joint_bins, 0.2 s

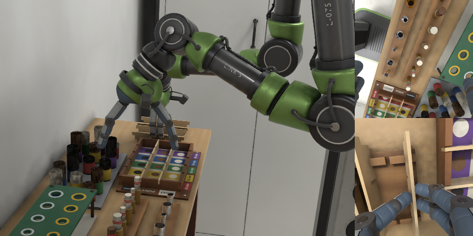R joints 12 -7 92 -35 -79 -96, 398 -341 36, 0 9 -100, 1 100 9, 3, tips 0 -11 146, 12 9 147, -12 9 147. L joints -20 -22 134 -22 -79 -147, 360 161 223, 0 0 -100, 96 26 0, 126, tips 0 75 145, 12 -74 147, -12 -74 147. Torso joints 821. Base. Camera 160 1187 675, 11 -93 -36, -99 -14 5

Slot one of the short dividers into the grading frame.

128 127 135 129 123 125 0 128 133 127 128 128 127 128 129 127 128 128 128 128 128 128 255 128 128 128 128 128 128 128 128 128 128 128 128 128
